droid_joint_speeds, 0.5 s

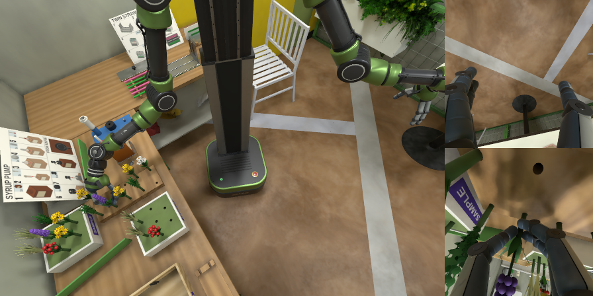R joints 63 8 69 -117 36 -42, 438 -616 78, 56 12 -82, -58 77 -29, 2, tips 0 -10 145, 12 6 147, -12 11 147. L joints 65 32 64 -38 -110 -74, 253 740 191, 0 0 -100, -100 0 0, 126, tips 0 75 145, 12 -74 147, -12 -74 147. Torso joints 799. Base. Camera 751 -83 942, -51 0 -86, 13 99 -8

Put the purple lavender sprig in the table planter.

[0.00, -0.06, 0.28, -0.24, 0.11, 0.30, 1.00, 0.000, 0.002, 0.000, 0.000, -0.003, 0.000, 0.000, -0.003, 0.001, 0.00, 0.00, 0.00, 0.00, 0.00, 0.00, 0.00, 0.000, 0.000, 0.000, 0.000, 0.000, 0.000, 0.000, 0.000, 0.000, 0.000, 0.000, 0.000, 0.000]
